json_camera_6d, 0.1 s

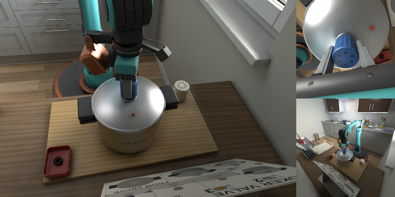R -53 -33 563, -6 65 75, -6 75 -66, 45. Camera 614, 6 -66 -75
{"arm": {"position": [-0.053, -0.033, 0.563], "rotation": [0.997, 0.083, 0.005, -0.059, 0.751, -0.657], "gripper": 0.045}}

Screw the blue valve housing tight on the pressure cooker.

{"arm": {"position": [-0.053, -0.034, 0.561], "rotation": [0.732, 0.541, -0.414, -0.679, 0.529, -0.508], "gripper": 0.035}}
